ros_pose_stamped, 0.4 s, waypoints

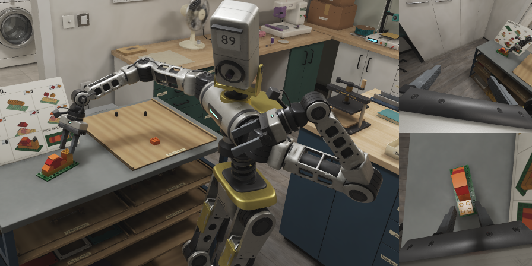R 566 -374 77, 33 24 -91, 58 -82 0, 44. L 202 344 453, 80 -30 -52, -42 -90 -13, 110. Base. Camera 663 1190 985, -34 -81 -47, -93 35 7
right_pose: {position: {x: 0.5662, y: -0.3736, z: 0.0771}, orientation: {x: -0.932, y: -0.297, z: -0.198, w: 0.065}}
right_gripper: {position: 0.0437}
left_pose: {position: {x: 0.2021, y: 0.3436, z: 0.4535}, orientation: {x: 0.843, y: -0.220, z: 0.487, w: 0.053}}
left_gripper: {position: 0.1100}
base: {forward: 0.0000, left: 0.0000, turn_left: 0.000}

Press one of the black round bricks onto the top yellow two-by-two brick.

right_pose: {position: {x: 0.5080, y: -0.4258, z: 0.1028}, orientation: {x: -0.968, y: -0.131, z: -0.210, w: 0.031}}
left_pose: {position: {x: 0.2018, y: 0.3436, z: 0.4533}, orientation: {x: 0.843, y: -0.220, z: 0.487, w: 0.053}}
